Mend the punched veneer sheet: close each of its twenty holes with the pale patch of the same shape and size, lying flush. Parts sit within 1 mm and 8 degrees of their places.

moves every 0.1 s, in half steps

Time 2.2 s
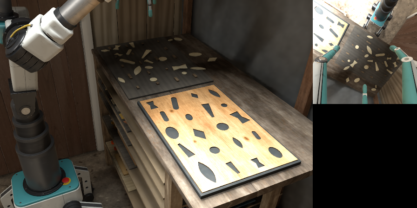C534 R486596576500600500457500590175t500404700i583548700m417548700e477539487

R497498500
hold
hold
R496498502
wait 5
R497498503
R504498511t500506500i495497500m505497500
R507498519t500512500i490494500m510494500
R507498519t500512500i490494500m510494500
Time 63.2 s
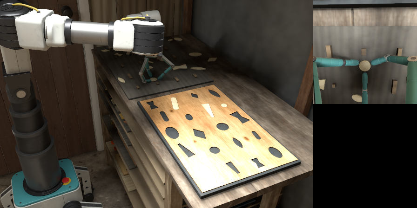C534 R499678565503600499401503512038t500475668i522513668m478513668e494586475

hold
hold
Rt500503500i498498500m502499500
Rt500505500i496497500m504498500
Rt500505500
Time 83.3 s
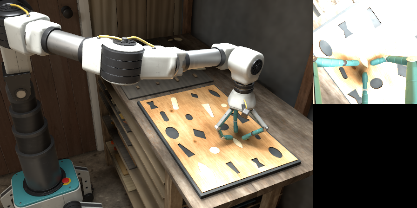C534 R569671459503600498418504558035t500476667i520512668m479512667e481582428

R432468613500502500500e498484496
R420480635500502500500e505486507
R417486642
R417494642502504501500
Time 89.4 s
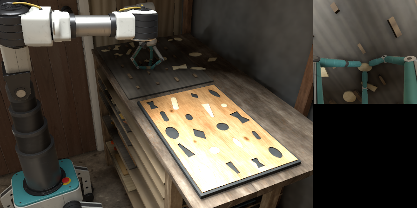C534 R493679593503600498423504564024t500483666i516509667m483509666e490587505

hold
Rt500502500i495499498m504498499
R496496502
R496486502t500502499
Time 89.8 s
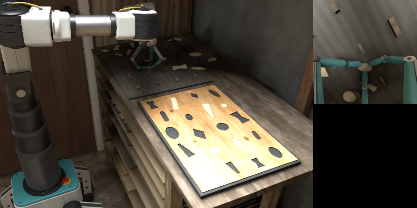C534 R493679593503600498423504564024t500483667i516509667m483510667e490587504

R498470496
R503450487500504500500
R515442458500516500500m506497497
R529448417500530500500e521468415
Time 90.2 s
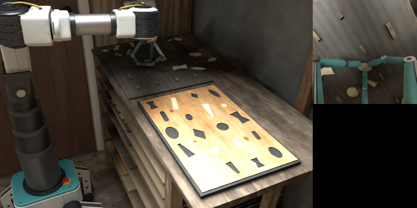C534 R494672591503600498425504566024t500483666i515509667m483510667e491584501

R545462378500542500500m505497497e522472379
R552476357500550500500e517480364
R554486351500552500500t500501500i497499499m504498498e508490359
R554492351499552502500e500496362
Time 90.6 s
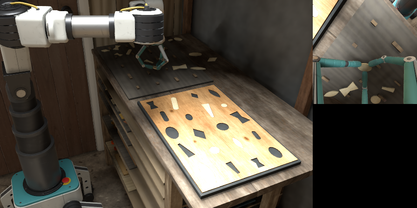C534 R502667568503600498445503584024t500483667i515509667m483510667e494580479

R554496351499552502500i498500499e492498363
R554496351499552502500e483498367
R553498353499552502500e475498370
R553498353500552500500e468500375
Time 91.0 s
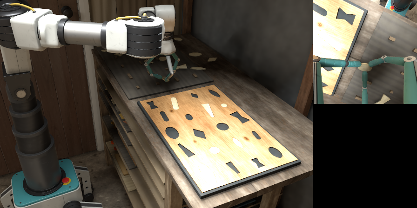C534 R512667542501600497473503596024t500482667i516509667m483510667e492580456

R553498353499552502500e463500384
R554498351497552500500e459500391
R556498353497552500500e456500398
R554500351498552499500e452500403
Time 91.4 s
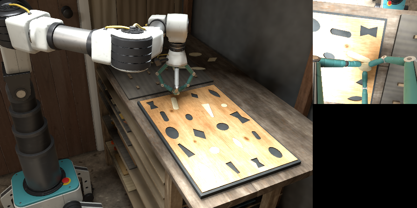C534 R522667517500600497505503600024t500482667i516509667m483510667e485579436

R551502362498544499500
R544504376498530499500
R533512407497518500500
R521518439
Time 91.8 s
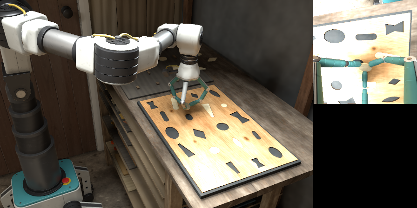C534 R530668494499600497525503597024t500482667i516509667m483510667e477580423

R511522469
R502518489
R498512499
hold
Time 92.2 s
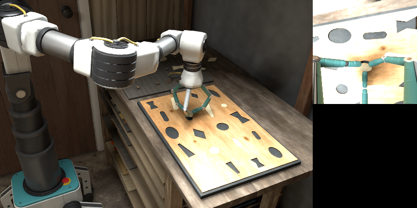C534 R532672490499600496527504596024t500482667i516509667m483510667e477581422

hold
hold
hold
Ri498500500
hold
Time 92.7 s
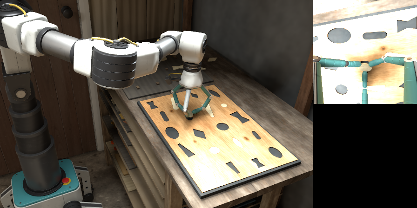C534 R532673490499600496527504596024t500482667i516509667m483510667e477581422

hold
R497504500501498498500
R494512500501494498500
R494516500
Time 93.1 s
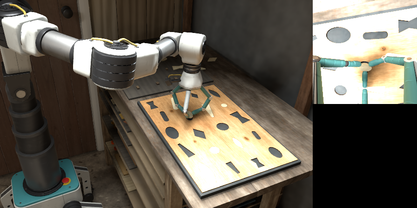C534 R532674490499600497525503597024t500482667i516509667m483510667e476582422

R496514499
R497510500
R499506502
R499502502
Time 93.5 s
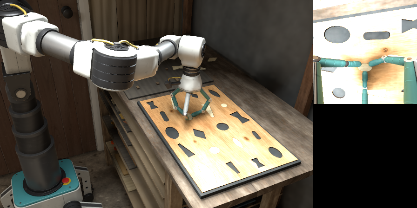C534 R532676490499600497524503597024t500483667i516509667m483510667e476583422

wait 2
Ri499500500m502499499
Rt500499500i499500500m501500500
Ri501501500m499500500
Rt500498500i502501500m498501500
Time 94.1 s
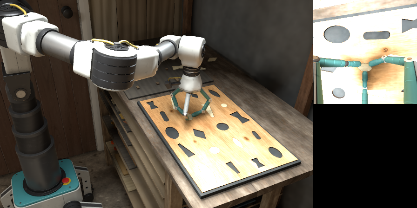C534 R532676490500600497524503597025t500482667i516509667m483510667e477583422

Rt500497500i503502500m497502500
hold
Rt500498500m498501500
Ri502501500
R497496500
R497494500i501501501m499501501
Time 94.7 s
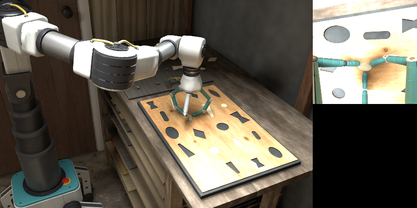C534 R532676490499600497524503597032t500479667i519511667m480511667e476583422

hold
Rm501500500
Rt500499501i500499500m501499500
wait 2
R497486503t500498500i501501500m499501500
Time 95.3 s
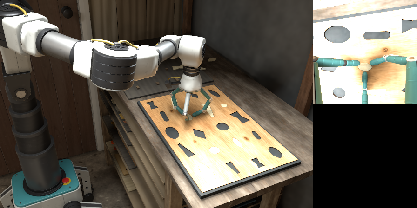C534 R532676490499600497524503597032t500478668i520511668m481511667e476583422

R498474506500502500500
R496462523500508500500
R494458550501518498500
R491462593501532496500e535486554
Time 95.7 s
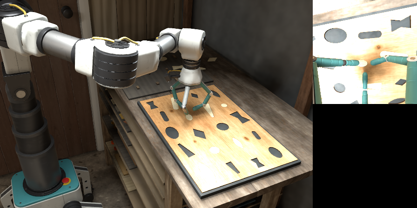C534 R531670495500600497530503595035t500476668i521512668m480512667e477581423

R488470630501544496500e545488576
R486482654504552495500e554494600
R483488663504556495500e552502608
R483494663504558495500e547506614
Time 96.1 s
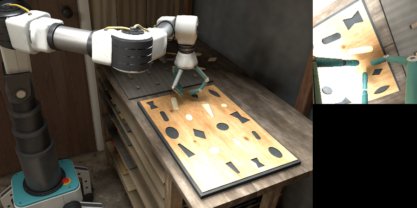C534 R530667521502600498558500582035t500476668i521512668m480512667e486580439

R483496663507558495500e541508620
R485496661507558495500e533510621
R485498661507558495500e526510626
R485498661507556495500e519512630
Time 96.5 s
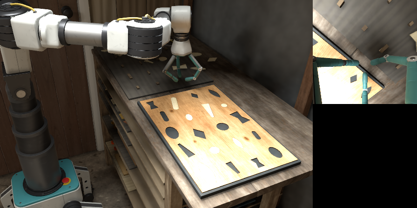C534 R528667549504600500582497557035t500476668i521512668m480512667e493581460

R485498664507556495500e511512634
R485500664510556495500e503514637
R485502659508556497500e493516637
R486508641507544495500e487518629
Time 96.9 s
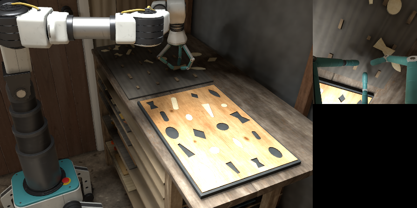C534 R526668577506600503596494527035t500476668i521512668m480512667e494583485

R487512619505528497500e483518612
R492518586503514497500
R494520553
R496520526501504498500
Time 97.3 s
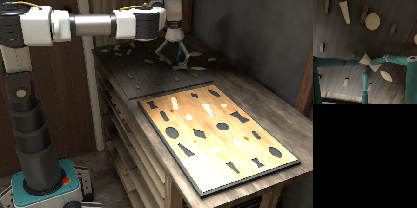C534 R525671591507600503598493518035t500476668i521512668m480512667e491585502

R498516511
hold
hold
R497500500
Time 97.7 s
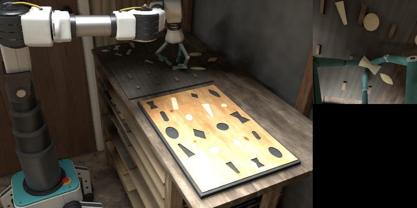C534 R525673592507600503598492517035t500476668i521512668m480512667e490587503

hold
hold
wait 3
R496506502503504500500
R496514505504508501500
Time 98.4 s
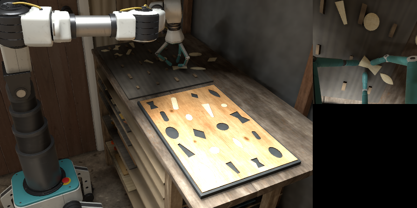C534 R525673592508600504598492516035t500476668i521512668m480512667e490587503

R496520505
R497518503
R499514502
R499510502
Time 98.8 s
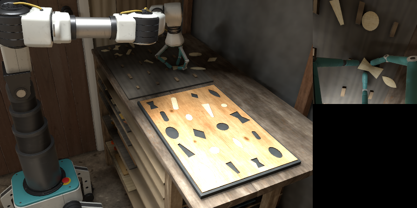C534 R525677593507600505599492513035t500476668i521512668m480512667e490589503

hold
hold
hold
hold
Rt500505500i496497500m504497500
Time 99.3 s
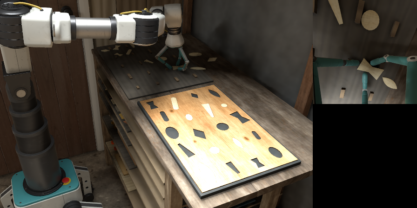C534 R525678593507600505599492513035t500476668i521512668m480512667e490590503

hold
Rt500505500i496497500m504497500
Rt500505500i495498500m504498500
Rt500505500i499500500m500501500
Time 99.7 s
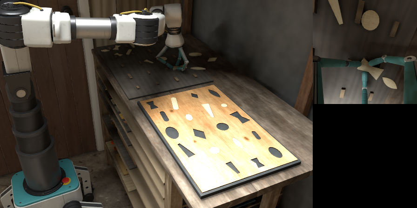C534 R525678593507600505599492513024t500483667i517509669m483509668e490590503

Rt500501500i498500499m501500500
Rt500501498i495498497m504498497
Rt500503497i493496496m507496496
R497498500t500505497i491495495m509495496
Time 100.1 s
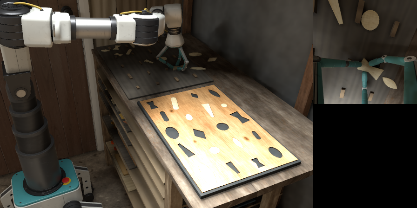C534 R525678593507600505599492513024t500484666i517509668m483509667e490590503

hold
hold
hold
R497488500i492496496m508496496
R497478497t500504498i492497496
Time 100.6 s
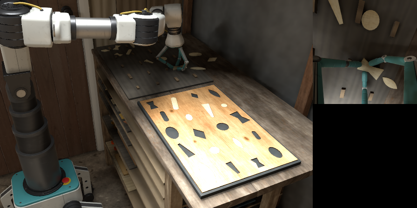C534 R525678593507600505599492513024t500484666i517509668m483509668e490590503

R502460489500504500500m507497497
R508448472500510500500i493497497
R532448435500522503500t500503499m506497497e514472441
R551458398502534504500e518476415
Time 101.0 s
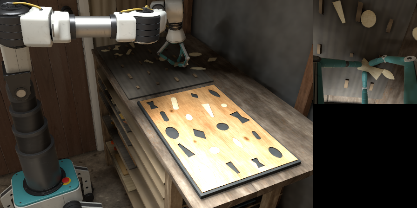C534 R527670588507600505599492508024t500484667i517509668m483509668e491586498

R568474369502544507500i493498497e517484398
R574484360502548507500e511492396
R574492360501548508500e504498403
R574496360499548507500i494498497e501500413
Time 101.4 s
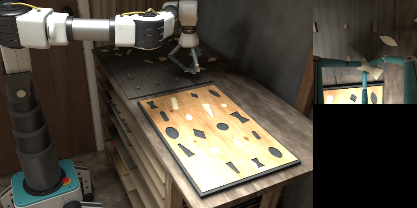C534 R539667565505600505598496481024t500484667i517509668m483509668e494584480

R574496360499548507500e499500422
R574498360498550506500e493500425
R574496360499550504500e494502434
R574496360499548504500e491502440
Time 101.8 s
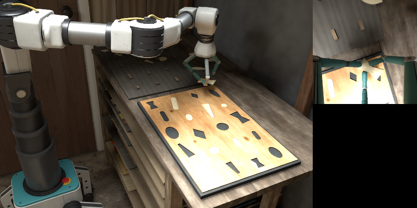C534 R552667541502600504588500453024t500484667i517509668m483509668e493583466

R574496360499548504500e492502451
R574498360498548506500e493502468
R574498360498548506500e496504480
R571500363498546506500e497506492
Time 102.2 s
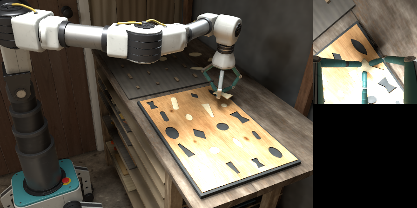C534 R565667516499600503571503430024t500484667i517509668m483509668e492583459

R562502376497534503500e500508503
R552506397499522502500
R536512428498512499500
R520518456
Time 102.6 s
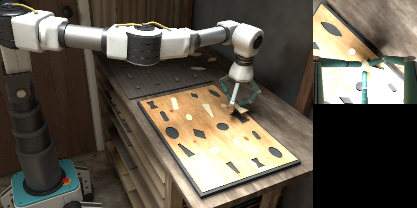C534 R575669497497600503559504419024t500484667i517509668m483509668e492585458

R507520482
R500514494
R497508500
hold
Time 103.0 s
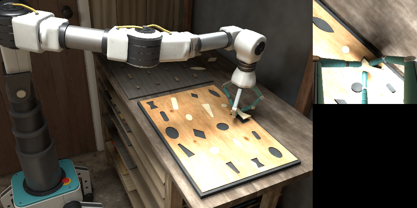C534 R577672495498600503558504419024t500484667i517509668m483509668e492586459

hold
hold
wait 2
R494494500
R493494502
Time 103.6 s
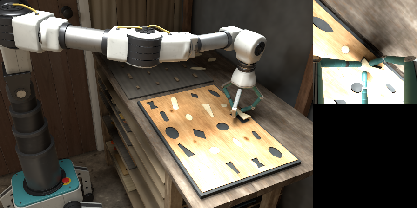C534 R577672495498600503558503419024t500484667i517509668m483509668e492586459

hold
hold
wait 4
R496504499
R496510499500502500500
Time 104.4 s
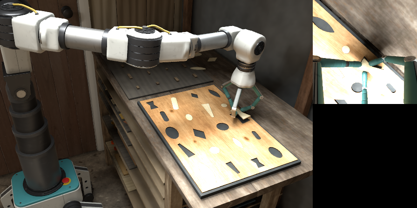C534 R577672495498600503558503419024t500484667i517509668m483509668e492586459

R496516499
R496514502
R496510502
R496506502
